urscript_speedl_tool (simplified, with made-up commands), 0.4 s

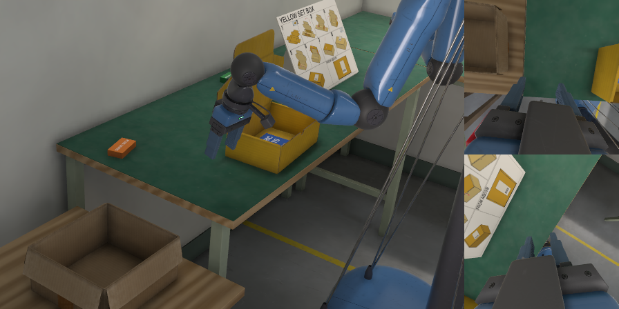R 616 678 2200, -4 94 34, 99 0 13, 35. L 29 727 1442, -20 97 17, 64 -1 77, 64. Base. Camera 870, 4 46 89, 100 -8 0

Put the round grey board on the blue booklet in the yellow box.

right: speedl(in_tool([0.000, 0.000, 0.000, 0.00, 0.00, 0.00]), a=5)
right: rq_move(160)
left: speedl(in_tool([0.000, 0.000, 0.000, 0.00, 0.00, 0.00]), a=5)
left: rq_move(81)
set_base([0.115, 0.071, 0.556])
